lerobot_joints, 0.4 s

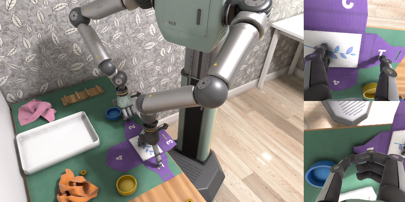R joints 53 61 -113 119 -31 -35 61, 284 -227 789, 9 18 -98, 40 89 20, 0, tips 0 -2 146, 23 11 108, 0 12 109, -23 11 108. L joints 68 6 -117 86 -61 -22 56, 393 6 783, 3 3 -100, 41 91 4, 126, tips 0 76 145, 23 -74 147, 0 -74 147, -23 -74 147. Torso joints 861. Base. Camera 982 449 1705, -62 -45 -64, -58 82 -2
{"right_j1.pos": 53.4, "right_j2.pos": 61.2, "right_j3.pos": -112.9, "right_j4.pos": 119.4, "right_j5.pos": -31.1, "right_j6.pos": -35.4, "right_j7.pos": 61.0, "right_grip.pos": 0, "right_thumb_x.pos": 0.0, "right_thumb_y.pos": -1.8, "right_thumb_z.pos": 146.2, "right_index_x.pos": 23.0, "right_index_y.pos": 11.4, "right_index_z.pos": 108.3, "right_middle_x.pos": 0.0, "right_middle_y.pos": 11.7, "right_middle_z.pos": 108.6, "right_ring_x.pos": -23.0, "right_ring_y.pos": 11.1, "right_ring_z.pos": 108.1, "left_j1.pos": 68.1, "left_j2.pos": 5.9, "left_j3.pos": -116.8, "left_j4.pos": 86.5, "left_j5.pos": -61.2, "left_j6.pos": -22.2, "left_j7.pos": 56.5, "left_grip.pos": 100, "left_thumb_x.pos": 0.0, "left_thumb_y.pos": 75.9, "left_thumb_z.pos": 144.8, "left_index_x.pos": 23.0, "left_index_y.pos": -74.4, "left_index_z.pos": 146.6, "left_middle_x.pos": 0.0, "left_middle_y.pos": -73.9, "left_middle_z.pos": 147.1, "left_ring_x.pos": -23.0, "left_ring_y.pos": -74.2, "left_ring_z.pos": 146.8, "t1.pos": 861.3, "forward.pos": 0.0, "left.pos": 0.0, "turn_left.pos": 0.0}

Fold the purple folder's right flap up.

{"right_j1.pos": 57.2, "right_j2.pos": 60.0, "right_j3.pos": -110.3, "right_j4.pos": 124.3, "right_j5.pos": -41.6, "right_j6.pos": -37.4, "right_j7.pos": 70.6, "right_grip.pos": 0, "right_thumb_x.pos": 0.0, "right_thumb_y.pos": 3.1, "right_thumb_z.pos": 144.2, "right_index_x.pos": 23.0, "right_index_y.pos": 10.9, "right_index_z.pos": 108.7, "right_middle_x.pos": 0.0, "right_middle_y.pos": 12.0, "right_middle_z.pos": 108.6, "right_ring_x.pos": -23.0, "right_ring_y.pos": 11.0, "right_ring_z.pos": 108.4, "left_j1.pos": 67.9, "left_j2.pos": 5.0, "left_j3.pos": -117.2, "left_j4.pos": 85.7, "left_j5.pos": -61.9, "left_j6.pos": -22.7, "left_j7.pos": 57.0, "left_grip.pos": 100, "left_thumb_x.pos": 0.0, "left_thumb_y.pos": 75.7, "left_thumb_z.pos": 144.9, "left_index_x.pos": 23.0, "left_index_y.pos": -71.1, "left_index_z.pos": 147.8, "left_middle_x.pos": 0.0, "left_middle_y.pos": -73.6, "left_middle_z.pos": 146.5, "left_ring_x.pos": -23.0, "left_ring_y.pos": -73.5, "left_ring_z.pos": 147.4, "t1.pos": 861.1, "forward.pos": 0.0, "left.pos": 0.0, "turn_left.pos": 0.0}
